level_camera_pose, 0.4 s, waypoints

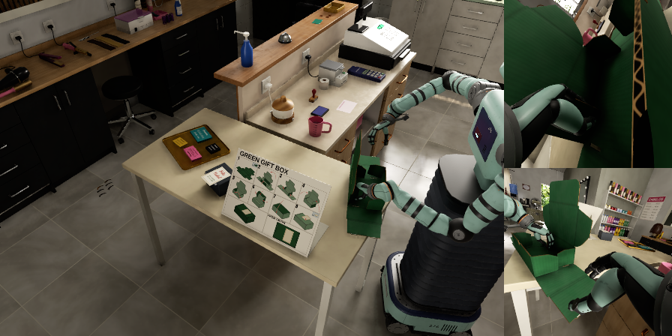R 594 1162 1517, -5 80 -60, -97 -18 -16, 54, tips 12 6 105, 18 72 105, 3 72 105. L 431 1236 1222, -29 95 12, 49 26 -83, 0, tips 11 -34 102, 16 -44 105, 4 -43 104. Base. Camera 2113, -1 65 76, 100 2 0
R648790629495580440403482484054t500500500i500500500m500500500 L608809555471595512549526417000t500500500i500500500m500500500 B500500500

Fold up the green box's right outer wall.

R650796635489569428401492507054 L607812556473596511550524417000t505480491i501516492m500505497
